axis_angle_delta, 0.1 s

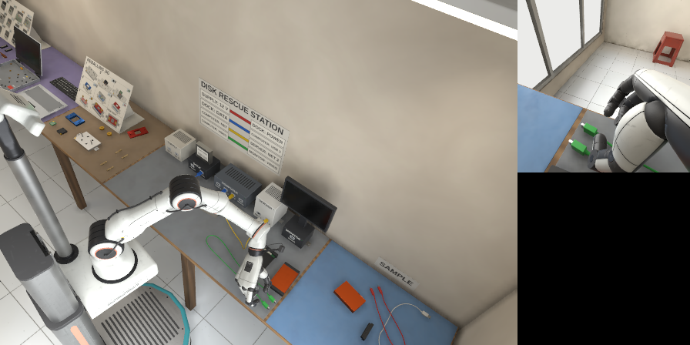R 453 -451 44, 10 -46 -88, -98 -19 -1, 21, tips 24 37 155, 24 96 156, 9 62 105, -14 57 94, -30 55 85. Base. Camera -142 -819 1550, 52 43 -73, 72 -69 11

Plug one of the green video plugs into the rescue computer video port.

position: -0.7 -2.5 -1.9; rotation: 0.01 0.02 -1.00 3.0; gripper: 2.1; thumb: 0.0 0.0 0.1; index: 0.0 0.0 0.0; middle: 0.0 0.0 0.0; ring: 0.0 0.0 0.0; little: 0.0 0.0 0.0
base: 0.0 0.0 0.0
